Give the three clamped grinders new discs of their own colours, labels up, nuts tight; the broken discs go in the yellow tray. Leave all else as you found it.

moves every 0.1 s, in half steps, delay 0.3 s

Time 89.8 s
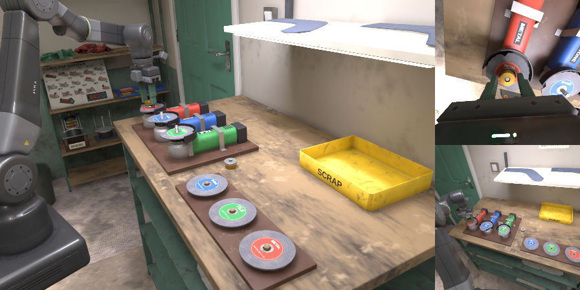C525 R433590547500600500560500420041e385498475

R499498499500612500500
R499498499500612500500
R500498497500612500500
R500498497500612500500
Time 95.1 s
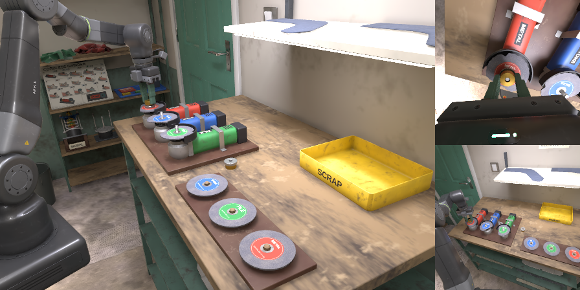C525 R433590547500600500581500442030e385498475

R500498497500500500500
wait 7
R500498497500500500511
hold
hold
hold
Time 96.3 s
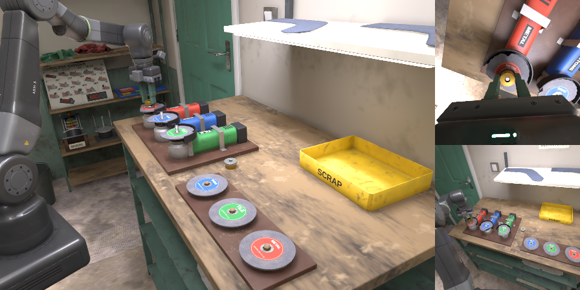C525 R433590547500600501583500444030e385498475

hold
R499498499500530500500
R499498499500574500500
R499498499500602500500
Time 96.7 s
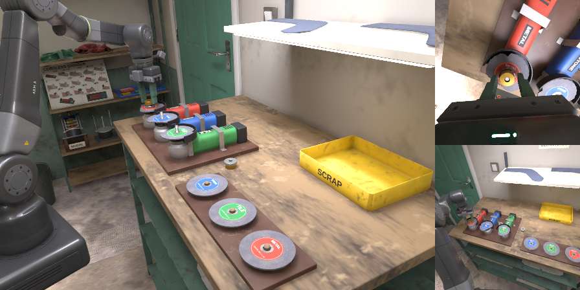C525 R433590547500600500583500444041e385498475

R500500497500610500500
R498500496500612500500
R500498497500612500500
R499496499500612500500
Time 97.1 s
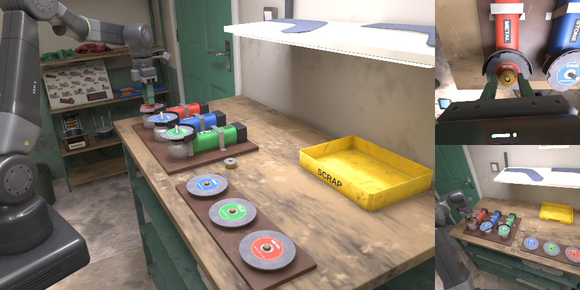C525 R433590547500600500532500405041e385498475

R499498499500612500500
R500500497500612500500
R500500497500612500500
R500498497500612500500
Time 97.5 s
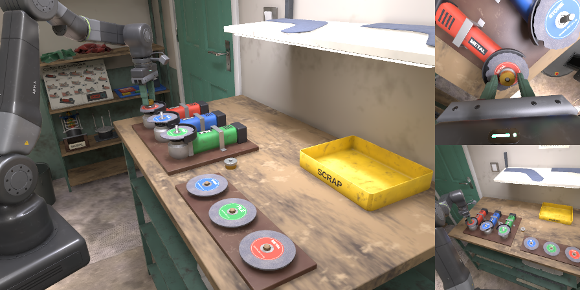C525 R432590547500600500452500412041e385498475

R499498499500612500500
R499498499500612500500
R500498497500612500500
R500498497500612500500
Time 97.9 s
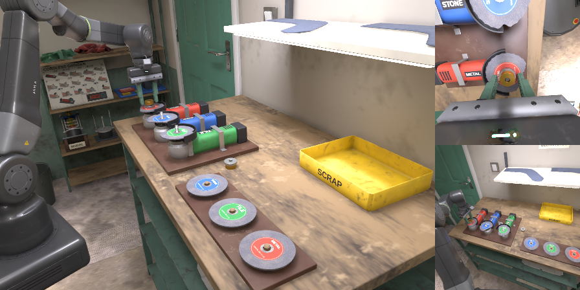C525 R433590547500600500403500475041e385498475

R500498497501612499500
R499498499501610499500
R499498499500610500500
R500498497501612501500
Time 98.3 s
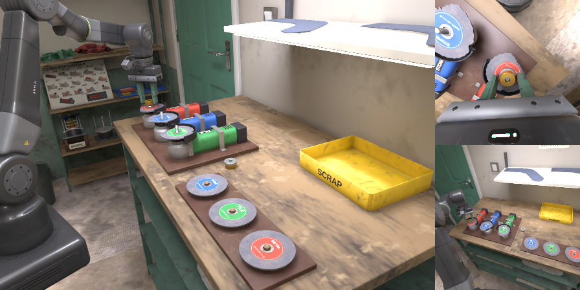C525 R433590547500600500416500554041e385498475

R500500497501612501500
R500498497500612500500
R499498499500612500460
R499498499500584500500
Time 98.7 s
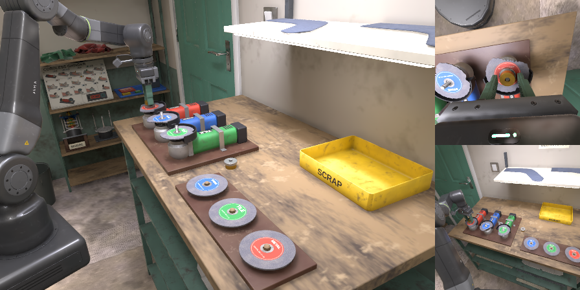C525 R433590547500600500482500598041e385498475

R500498497500538500500
hold
hold
R500498497501500499500
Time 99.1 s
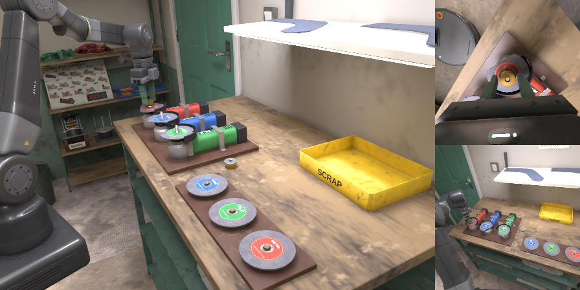C525 R433590547500600500539500592038e385498475

hold
R500498497500472500500
R500498497500428500500
R500498497500398500500
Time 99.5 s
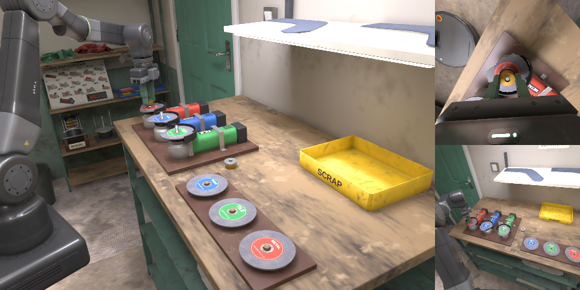C525 R433590547500600500539500592031e385498475

R500498497500390500500
R500498497500388500500
R500498497500388500500
R500498497500388500500
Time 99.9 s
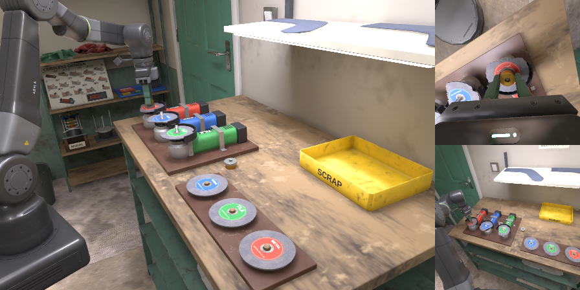C525 R433590547500600500476500597031e385498475

R500498497500388500500
R500498497500388500500
R500498497500388500500
R500498497500388500500
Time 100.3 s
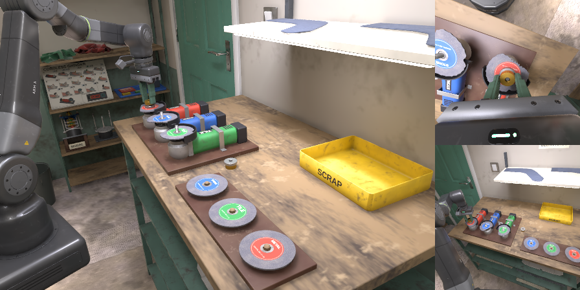C525 R433590547500600500413500549031e385498475

R500498497500388500500
R500498497500388500500
R500498497500388500500
R500498497500388500500
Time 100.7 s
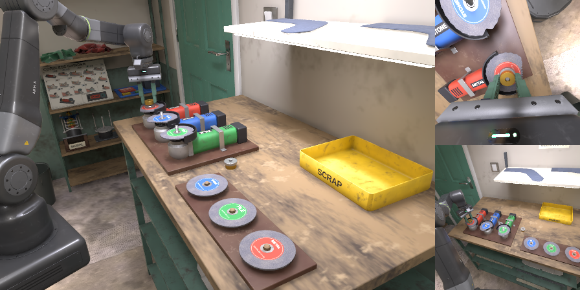C525 R433590547500600500405500469031e385498475

R500498497500388500500
R500498497500388500500
R500498497500388500500
R500498497500388500500
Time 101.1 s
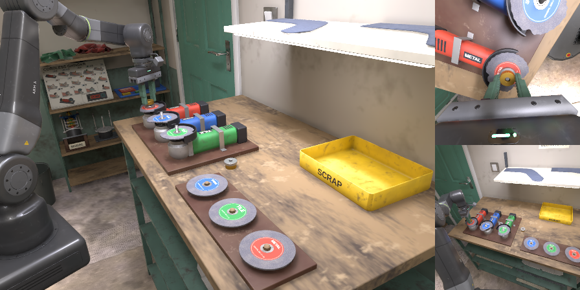C525 R433590547500600500458500409031e385498475

R500496497500388500500
R500494497500388500500
R500492497500390500500
R499492499500418500500
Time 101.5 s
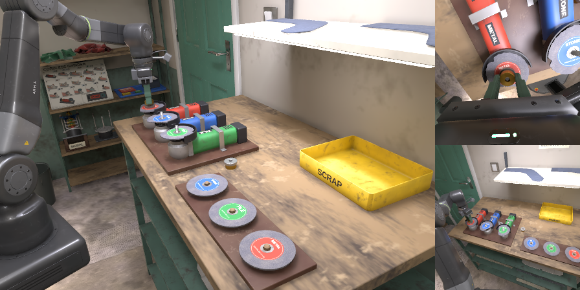C525 R433590547500600500538500407031e385498475

R499496499501460499500
hold
hold
R500496497
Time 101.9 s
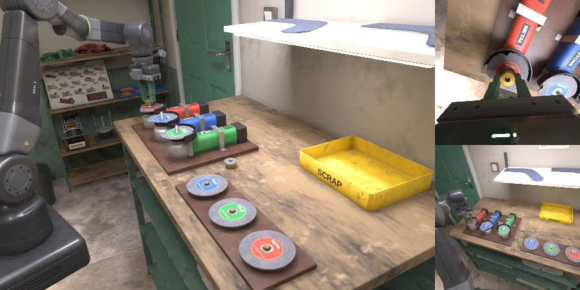C525 R433589547500600500582500443031e385498475

R500484497
R503472497500506500500
R515474495500532500500
R529482492500558500500
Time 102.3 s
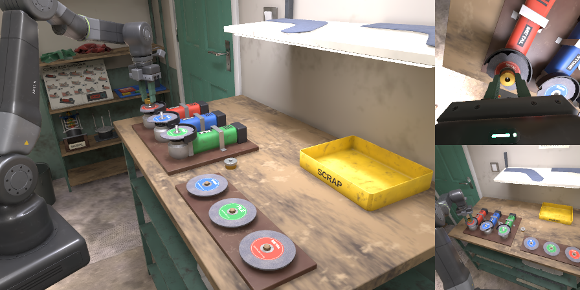C525 R433587547500600500582500443031e384498474

R542494490500580500500
R548500490500592500500
R549502488500598500500
R549502488500600500500
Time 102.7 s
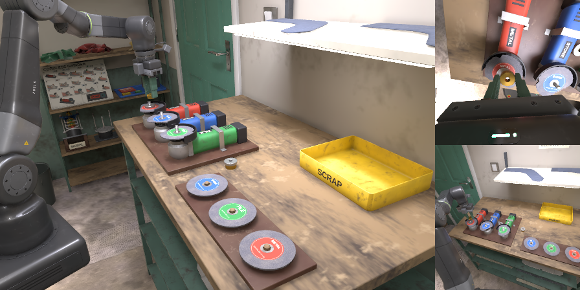C525 R438584546500600500556500417031e387498474

R549502488500600500500
R551504490501598499500
R551504490501598499500
R548506490500598500500
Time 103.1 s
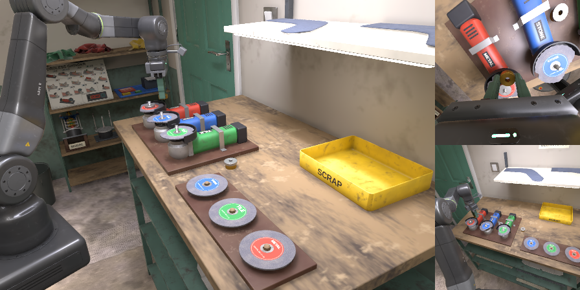C525 R449585545500600500486500401031e392501476

R546516488500594500500
R542534490500584500500
R528558493500556500500
R511580497500526500500
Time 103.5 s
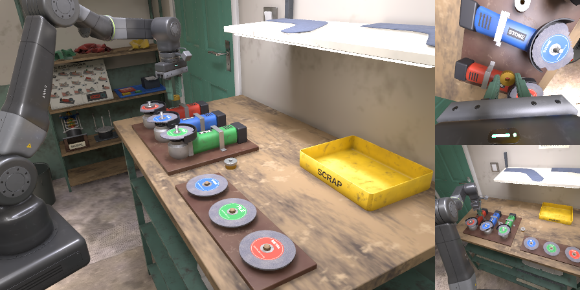C525 R459587543500600500425500434031e398504478

R503590497
R500586497
R499562499
R497536497500502500515
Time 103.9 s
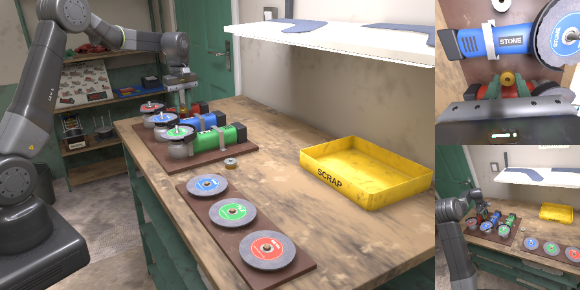C525 R463603542500600500410500456031e403508482

R497514497
R499504499501500499500
hold
hold
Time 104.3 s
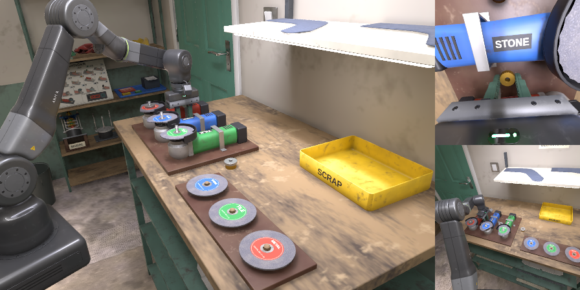C525 R463612542500600500410500457042e405511485

hold
R500480497
R500456497
R499422499
R497400500500502500504
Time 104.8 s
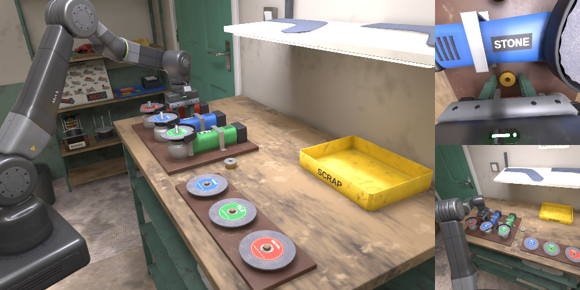C525 R463612542500600500410500457046e404510484

R492398500500506500500
R482412502500516500500
R456438506499542501500
R430464511499566501500
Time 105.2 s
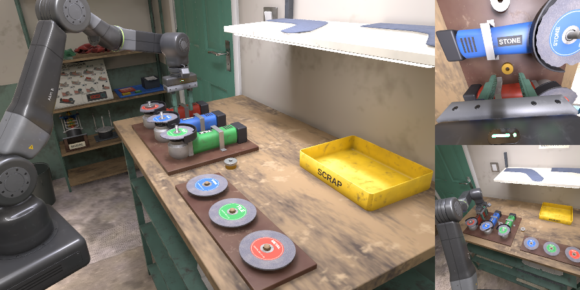C525 R463593542500600500409501458046e400505479

R411482513500580500500
R407490515500586500500
R410496515500586500500
R420504513500576500500
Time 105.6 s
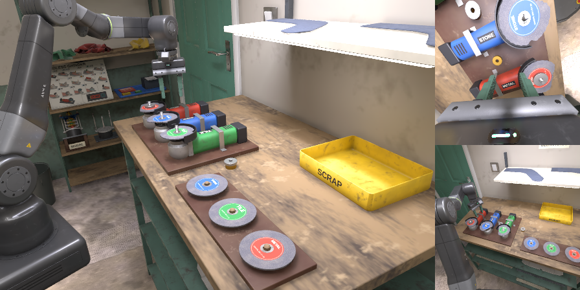C525 R450584544500600500400500499050e392501476

R447524508501552501500
R473542502501528501500
R492544500
R496532499500502500460
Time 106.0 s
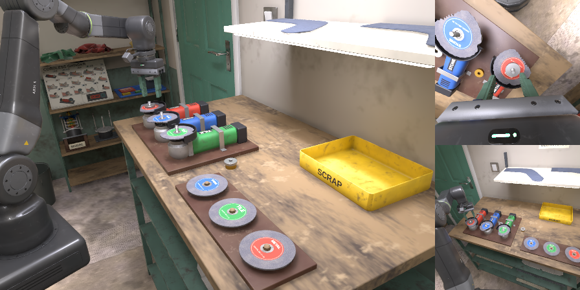C525 R434585547501600500413500550050e385498474

R500516497500500500460
R500504497500500500460
R500498497
hold
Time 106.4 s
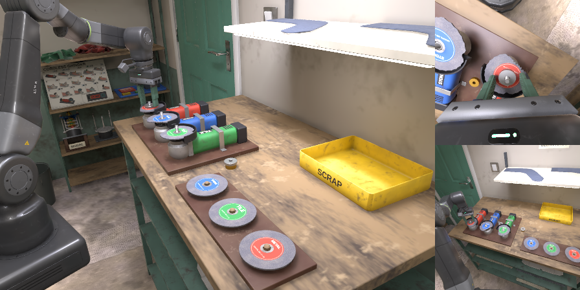C525 R432593547500600500416500554050e385499476

R500498497500500500464
hold
hold
hold
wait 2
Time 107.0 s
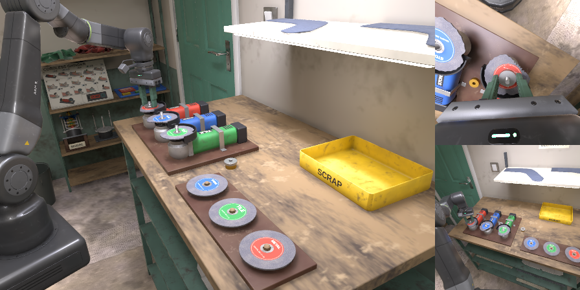C525 R433593547500600500416500554036e385499476

hold
R499484499
R499468499
R500456497500504500500
R507456496500512500500
R522472494500542500500
R538492492500574500500
R548506490500594500500
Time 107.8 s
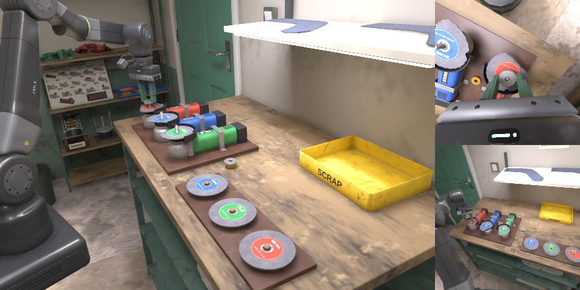C525 R433586547500600500417500556036e385498474

R549508488501600499500
R550510487501602499500
R552510488501604499500
R553510490500606500500
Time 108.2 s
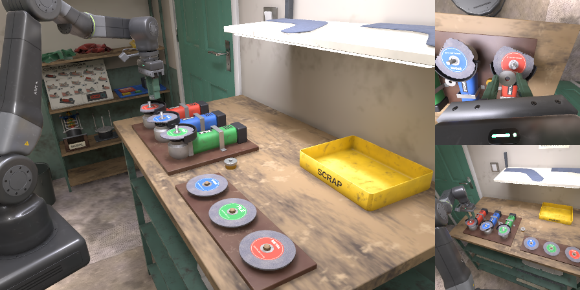C525 R441585546500600499459500591036e389499475

R552510488500604500500
R550512487501604499500
R549510488501602499500
R541508491500586500500
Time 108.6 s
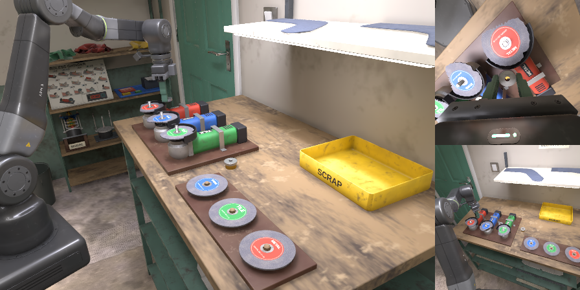C525 R452588544500600500534500594036e395502477

R531506493500564500500
R515502495501534499500
R504498496501512499500
hold
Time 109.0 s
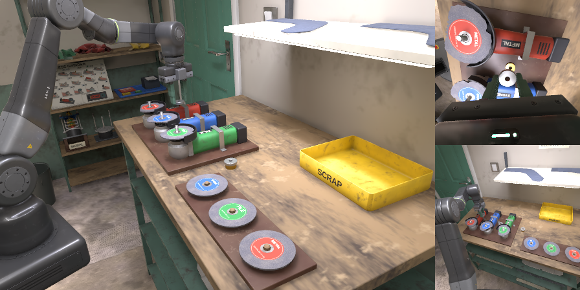C525 R462590542500600500585500552036e400505479

hold
R500518500
R500542500
R499570499
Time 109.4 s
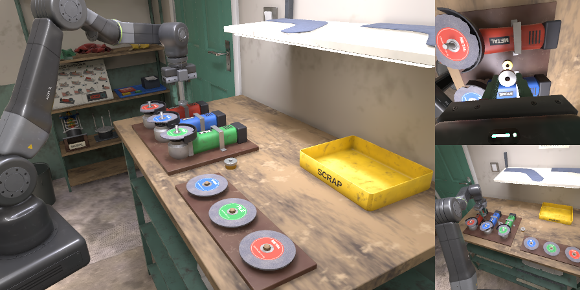C525 R463590542500600500590500543036e400505479

R499582499
R499568499
R499542499500500500511
R498518496
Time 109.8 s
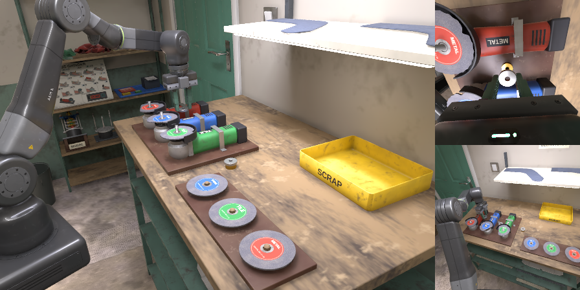C525 R463601542500600500590500544036e403508482

hold
hold
hold
hold
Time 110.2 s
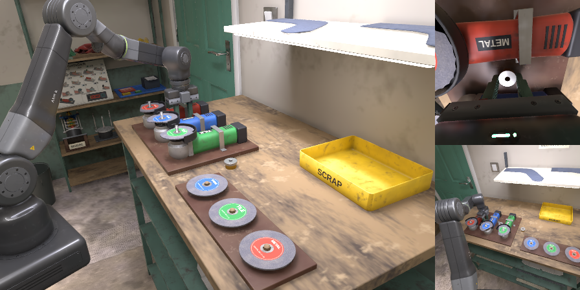C525 R463610542500600500590500544036e404510484

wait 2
R500478500
R500454500
R499420499
R496398499501498499469
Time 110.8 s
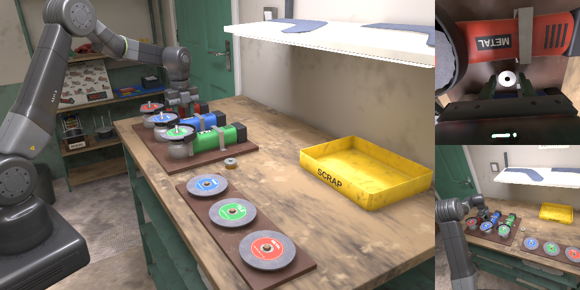C525 R463609542500600500590500544047e404509483

R483392498508490497500
R465406497517478494500
R440432494529464486500
R422452496539452479500
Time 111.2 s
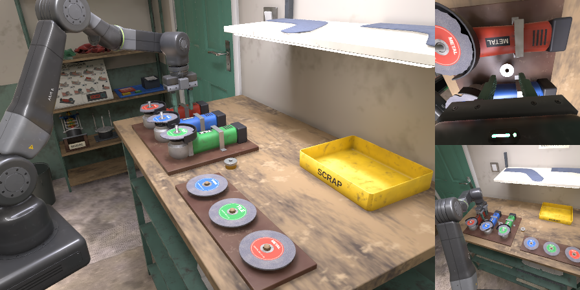C525 R463592542501600501589499545047e399504477

R412464495546448471500
R409468495547446467500
R405468494547448461500
R406466495544452459500
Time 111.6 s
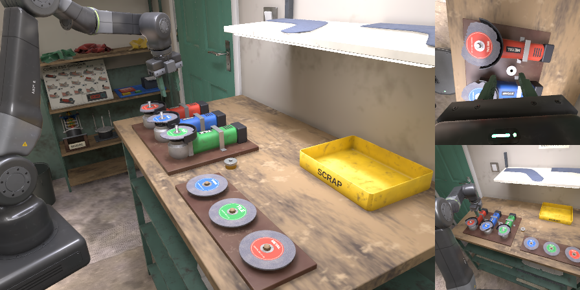C525 R449578541509596526572476566032e383491458

R426472494534464466500
R452482496522476477500
R477492498511488488500
hold
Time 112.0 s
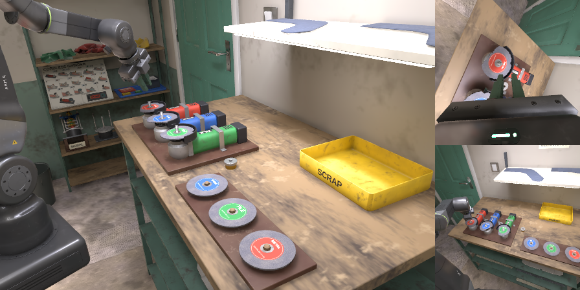C525 R430572540518578560533438571016e369485436

hold
hold
hold
hold
